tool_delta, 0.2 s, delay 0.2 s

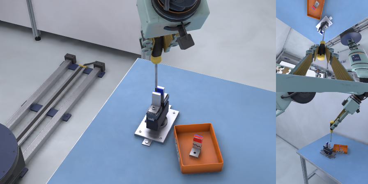R 42 562 826, -10 81 58, -97 5 -23, 32. Camera 881, -1 65 76, 100 1 0

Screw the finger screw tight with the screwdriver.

R519501532488502489468
